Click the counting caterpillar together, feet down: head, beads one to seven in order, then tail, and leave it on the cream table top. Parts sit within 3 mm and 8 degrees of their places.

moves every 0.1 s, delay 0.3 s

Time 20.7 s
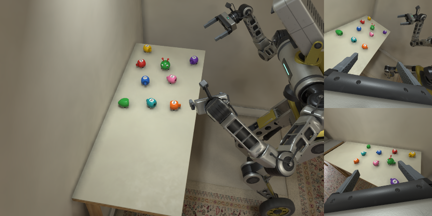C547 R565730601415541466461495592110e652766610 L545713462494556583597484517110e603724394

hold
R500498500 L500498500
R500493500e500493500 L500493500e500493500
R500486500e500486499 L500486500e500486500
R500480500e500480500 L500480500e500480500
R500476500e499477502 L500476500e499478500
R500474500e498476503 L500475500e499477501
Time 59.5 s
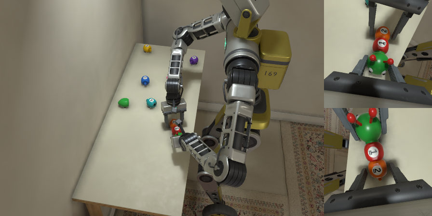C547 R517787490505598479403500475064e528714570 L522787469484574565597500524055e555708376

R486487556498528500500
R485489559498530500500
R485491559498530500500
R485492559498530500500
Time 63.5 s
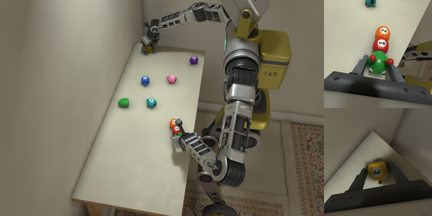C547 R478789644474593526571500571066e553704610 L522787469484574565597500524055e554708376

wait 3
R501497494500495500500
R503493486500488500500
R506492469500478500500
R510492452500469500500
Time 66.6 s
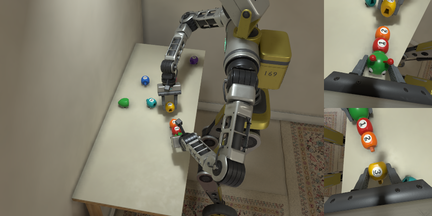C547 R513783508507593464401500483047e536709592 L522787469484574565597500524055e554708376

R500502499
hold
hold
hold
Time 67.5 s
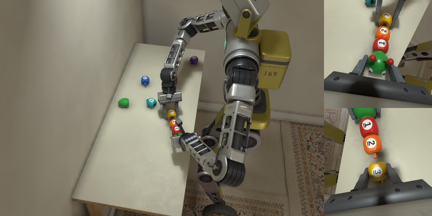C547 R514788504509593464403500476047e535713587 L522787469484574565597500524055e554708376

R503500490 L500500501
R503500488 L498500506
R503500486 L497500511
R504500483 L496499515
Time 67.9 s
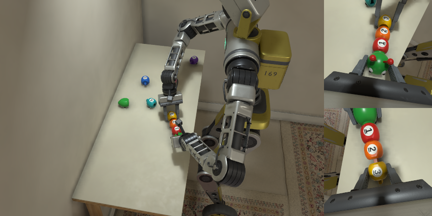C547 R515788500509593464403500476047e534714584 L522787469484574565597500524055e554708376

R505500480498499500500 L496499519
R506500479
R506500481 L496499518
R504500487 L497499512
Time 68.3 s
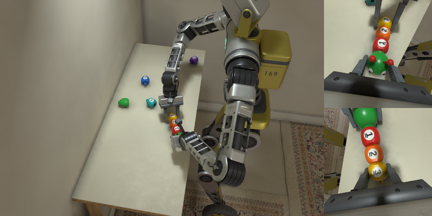C547 R515788499508594467403500476047e533714582 L522787469484576563597500524055e554709377

R502500495 L499499505
R501500500 L500499502
R500500504 L501500500
R500500504 L501500499
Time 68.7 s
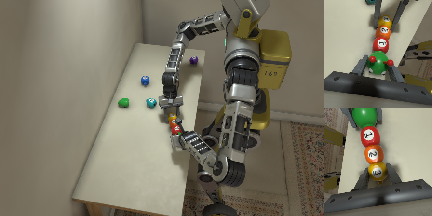C547 R515789498508594468403500476047e532714581 L522787469484577562597500524055e555709377

hold
hold
R499500504500500500517 L500501497
R499499504
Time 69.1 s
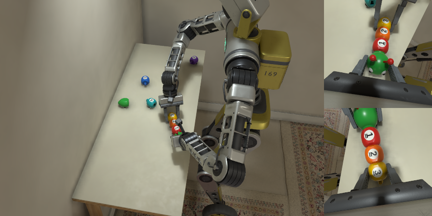C547 R515788499509593464403500476047e533714583 L522787469484574565597500524055e555708376

hold
R500498501
R499497504
R497495510500499500514
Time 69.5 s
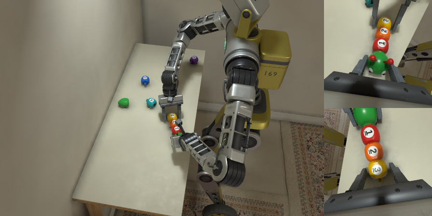C547 R515788500509593464403500476064e534714584 L522787469484574565597500524055e554708376

R491488522498496499500
R483481532495492498500
R471483534491486497500
R463488531488481495500
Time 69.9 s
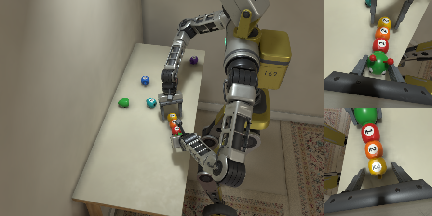C547 R514787502509593464403500476078e534713585 L522787469484574565597500524055e554708376

R461490528488479494500
R463490525488480494500
R469491523490483494500
R475491522492486495500
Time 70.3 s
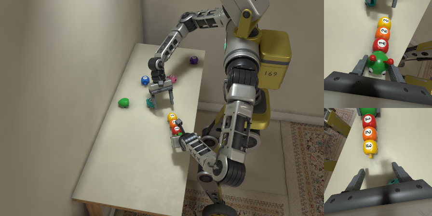C547 R503780516521587456409501458078e535708592 L522787468484574565597500524055e554708376

R483493517495491497500
R491496510498496498500
R496499505500498499500
hold
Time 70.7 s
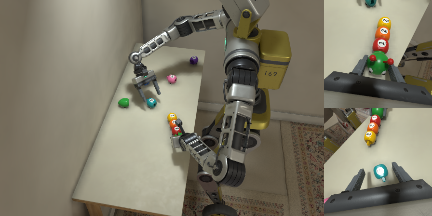C547 R489776526541577451423500436078e528708580 L522787468484574565597500524055e554708376

hold
R501501500
R502505499500499501500
R503511497500497500500
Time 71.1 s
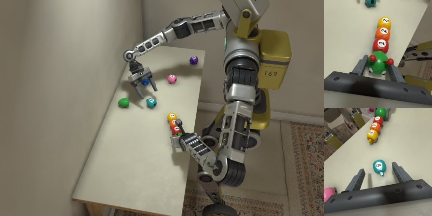C547 R487775528545575452426500432078e526707576 L522787468484574565597500524055e554708376

R505519494500495500500
R507524491500493500500
R507524492500493500500
R505519494500494500488
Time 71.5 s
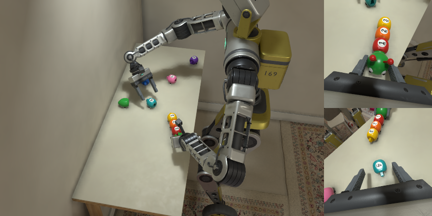C547 R487777528545575453428500431078e526708575 L522787469484574565597500524055e554708376

R503512496
R501506498501499501500
hold
R500501500500500500500
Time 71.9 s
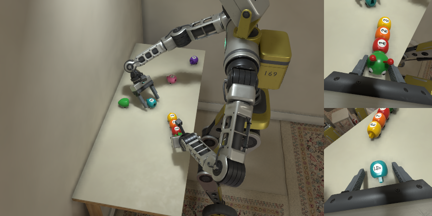C547 R490786525550575457435500424076e525712564 L522787468484574565597500524055e554708376

hold
R500500499500500500468
hold
hold
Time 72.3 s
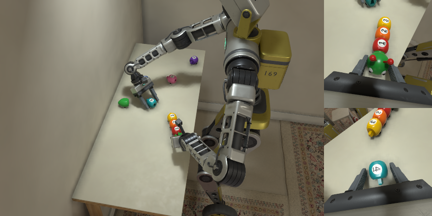C547 R490788524550576458435500424066e525713562 L522787469484574565597500524055e554708376

hold
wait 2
R503496499500504500500
R508492497500508500500
R516494496500514500500
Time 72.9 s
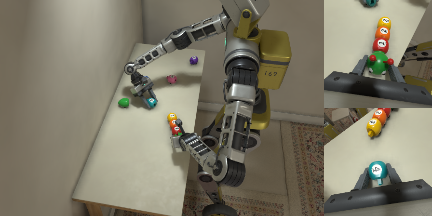C547 R490788524550576458435500424047e525713562 L522787468484574565597500524055e554708376

R522498493499519500500
R526499492499521500500
R529500490500523500500
R532502487500526500500
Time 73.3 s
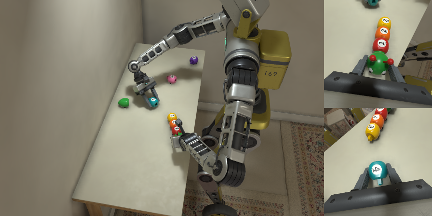C547 R494786523544576453427500432047e529713575 L522787468484574565597500524055e554708376

R528503484499522500500
R519504483499515500500
R509503486500508500500
R504502492
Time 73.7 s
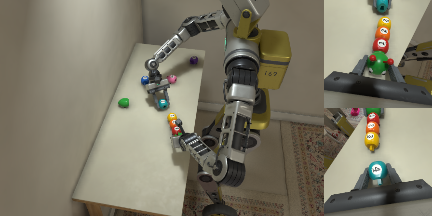C547 R506787519525577441408500461047e542715594 L522787468484574565597500524055e554708376

R501501497
hold
hold
R501500497499500499500
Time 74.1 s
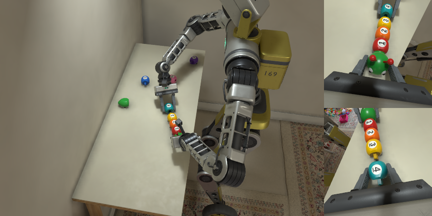C547 R511788513515576437403500476047e546716597 L522787468484574565597500524055e554708376

R501500494
R502500492
R502500492
R502500491
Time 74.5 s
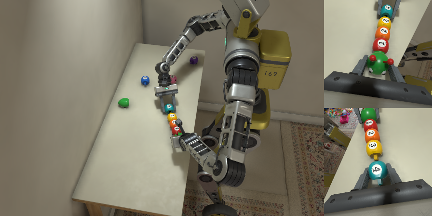C547 R512788513516576437403500475047e546716597 L522787468484574565597500524055e554708376

R502500490 L500500501
R503500488 L499500506
R504500486 L497500511
R505500483 L497499515
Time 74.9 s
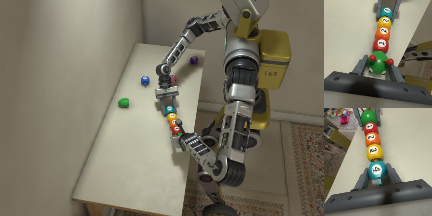C547 R513788509516576437403500475047e545717595 L522787469484574565597500524055e554708376

R506500479 L496499519
L496499520
R506500481 L496499519
R504500487 L498499512
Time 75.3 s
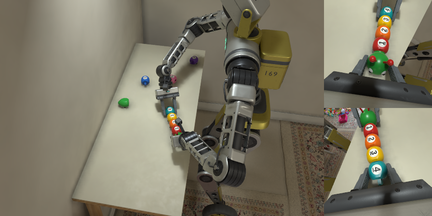C547 R513788508515577439403500476047e544717594 L522787469484577562597500524055e555709377

R503500494 L500499505
R501500499 L500499502
R500500503 L501500500
R500500504 L501500499
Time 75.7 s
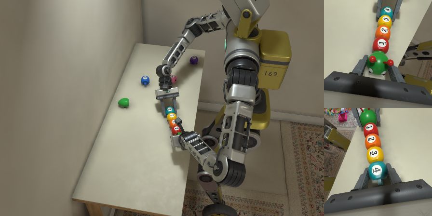C547 R513788508516578439403500476047e544717594 L522787469484576563597500524055e555709377

hold
hold
R499500503499500500517
R499499504
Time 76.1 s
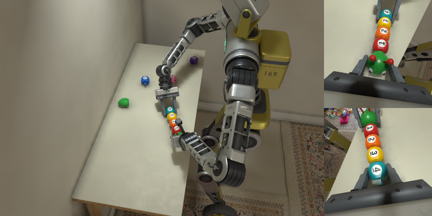C547 R513788508516576437403500476047e545717595 L522787469484574565597500524055e555708376

hold
R500498501
R499495502
R498491504501503500514
R493484511503515500500e505485517
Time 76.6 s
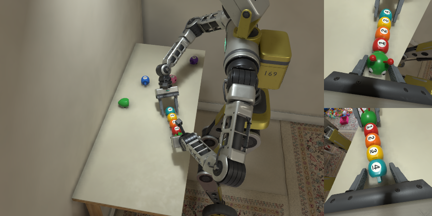C547 R513788509516576437403500476064e545717595 L522787469484574565597500524055e555708376

R488479518504526500500e510479525
R485482521505533500500e514482524
R484488520505536499500e521497517
R483493521505538498500e523507510
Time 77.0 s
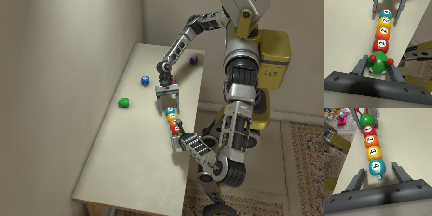C547 R511784511510577437401500485078e546714599 L522787469484574565597500524055e555708376

R483496523505539498500
R482498524505540497500
R482499525505540496500
R483500525504540496500
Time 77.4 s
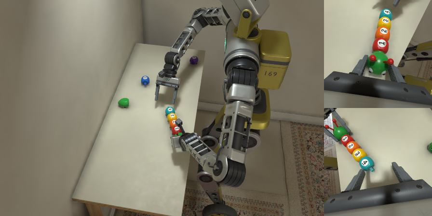C547 R504778520480582446407501536078e554711607 L523787469484574565597500524055e555708376

R485500525503539496500e499510492
R486500525502539495500e493508490
R485500526502539494500
R487501525501539494500
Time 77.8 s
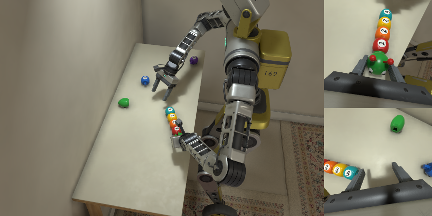C547 R497777531459586471443500582078e560717606 L523787469484574565597500524055e555708376

R488501524500539494500
R488500524499539494500
R489499524499539495500
R489499523498539495500
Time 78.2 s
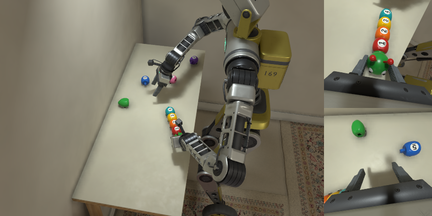C547 R491777542457590499498500600078e557721601 L523787469484574565597500524055e555708376

R490498522497539495500e486501487
R490497522496539496500e484494492
R490496522496539497500e483489496
R490495521495538497500e484490496
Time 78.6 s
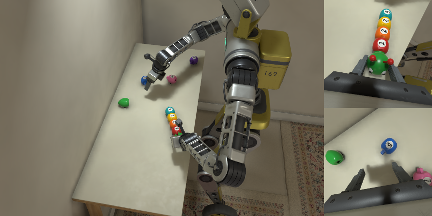C547 R486777552471594518554500584078e552725594 L523787469484574565597500524055e555708376

R490495519495536498500e486489498
R492496516496531499500
R493496512497524499500
R496498508498515499500
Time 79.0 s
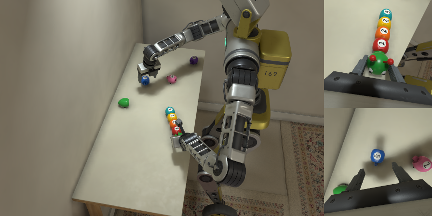C547 R481775562489596524592500540078e546721591 L523787469484574565597500524055e555708376

R497498504499507500500
R499499501
R500500500500501501500
hold
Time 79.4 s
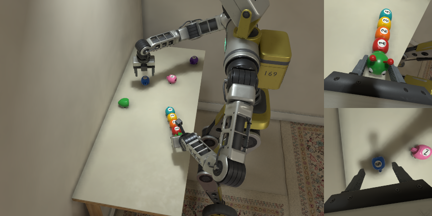C547 R478774567500598521600499504078e542719590 L522787469484574565597500524055e555708376

R500500500
R500500500
R500505501500499500500
R500511501500498500500
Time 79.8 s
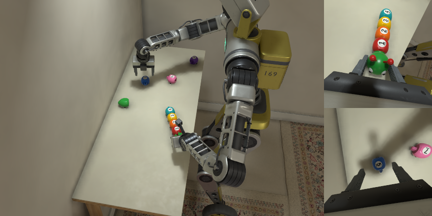C547 R478774567500598521600500501078e542719590 L523787469484574565597500524055e555708376

R501520502500498500500
R502527502500498500500
R502527502500497500500
R501522502500497500488
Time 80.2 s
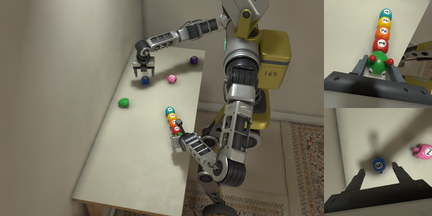C547 R478777568499598521600500503078e543720590 L523787469484574565597500524055e555708376

R501514502
R500507501
hold
hold
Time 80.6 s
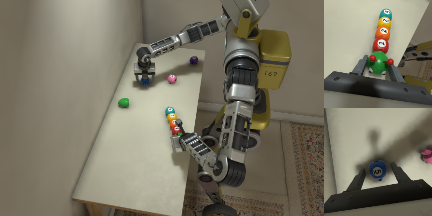C547 R479788569499598521600500507066e544723588 L523787469484574565597500524055e555708376

R500500500500500500468
hold
hold
hold
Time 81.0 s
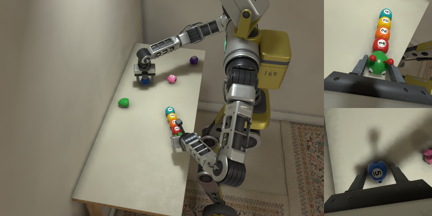C547 R479789569499598521600500507051e544723587 L523787469484574565597500524055e555708376

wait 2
R501497499500495500500
R502495497500487500500
R504495493500475500500
R506496488500465500500
R509497485500460500500
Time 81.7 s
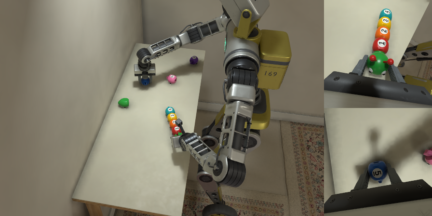C547 R479788569498598521600500510046e544723588 L523787469484574565597500524055e555708376

R510498484499459500500
R511499483499458500500
R511499482500458500500
R512500481500458500500
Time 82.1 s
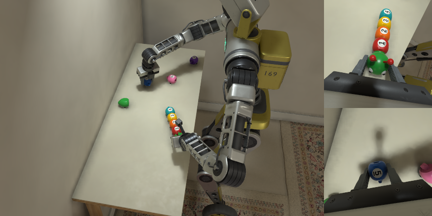C547 R481786564489598518584500554046e548721593 L523787469484574565597500524055e555708376

R512500481500458500500
R513500481500458500500
R514500480500458500500
R514501480500458499500
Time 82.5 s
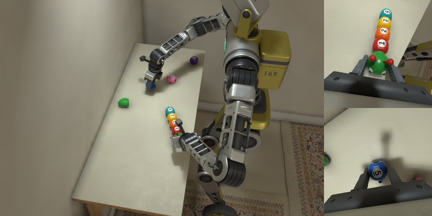C547 R486786556480598507535500593046e551719599 L522787469484574565597500524055e555708376

R514500480500458500500
R514500480500458500500
R515501481500458500500
R515501480500457500500
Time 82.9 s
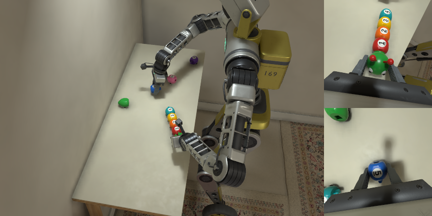C547 R493786548480598494473500596046e552716602 L523787469484574565597500524055e555708376

R515501480500457500500
R514501481500458500500e487493495
R514501481500459500500
R513501482500462500500
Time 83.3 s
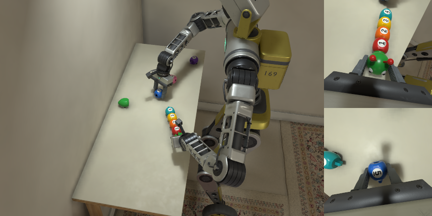C547 R499786539487598484421500561046e550714602 L523787469484574565597500524055e555708376

R512502484500466500500
R509503486500474499500
R506503488500481500500
R504502492500489500500
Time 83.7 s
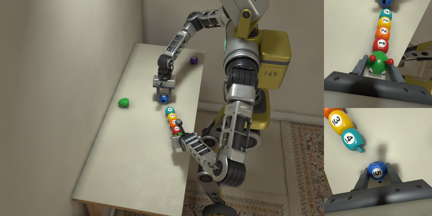C547 R505787531499598479400500505046e545712599 L523787469484574565597500524055e555708376

R502501495
hold
R501501499500500500500
hold
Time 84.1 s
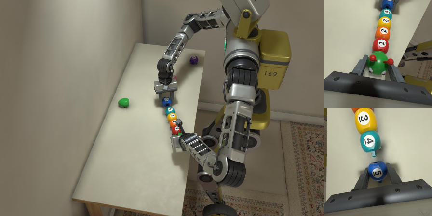C547 R508788526505598480403500475046e541712596 L523787469484574565597500524055e555708376

R500500500
hold
R500500498
R501501495
R502501492500501500500
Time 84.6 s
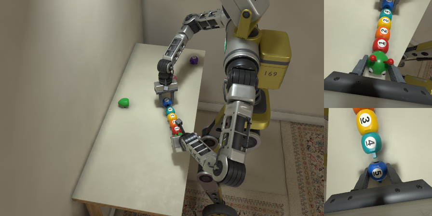C547 R508788525506598480403500475046e541712595 L523787469484574565597500524055e555708376

R502500492
R503500491
R503500490 L500500501
R503500487 L498500506
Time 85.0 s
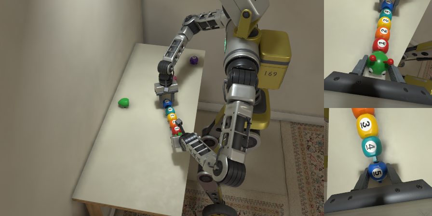C547 R509789523505598480403500475046e540713594 L523787469484574565597500524055e555708376

R503500486 L497500511
R504500483 L496499515
R505500480 L496499519
L496499519
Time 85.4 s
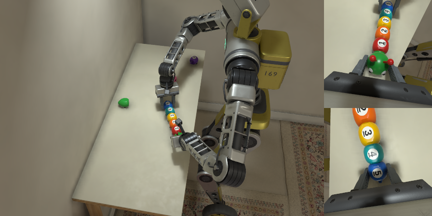C547 R510789520505598481403500476047e539714592 L522787469484575564597500524055e555708376

L496499517
R504499489 L498499510
R502499497 L500499503
R501499502 L501499500
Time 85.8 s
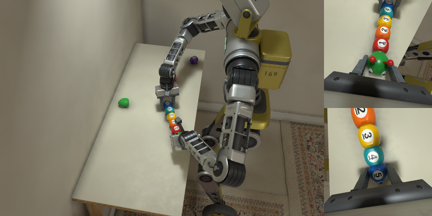C547 R510789519504599484403500477047e538714590 L522787469484577562597500524055e555710377

R500499506 L501500498
R499500506
L500501496
hold
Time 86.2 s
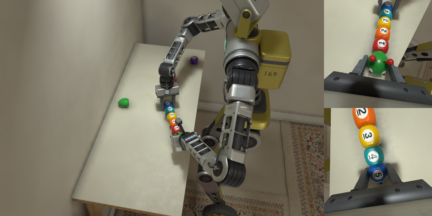C547 R510788519505598480403500476047e539714591 L522787469484574565597500524055e555709376

hold
R498500505501499501517
R498499506
R499498505
R500497501
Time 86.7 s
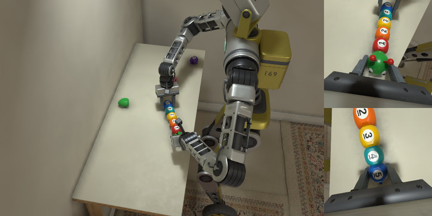C547 R510788519505598479403500476047e540714592 L522787470484574566597500524055e555709377

R500495501500500500500
R500491503500504500514
R502482510499516499500
R504476517498528500500
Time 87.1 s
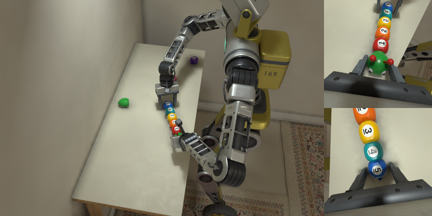C547 R510787521505598480403500475064e540713593 L522787469484574565597500524055e555708376

R507480523498536500500
R509487526498540500500
R510493529498541500500
R511496531499541500500
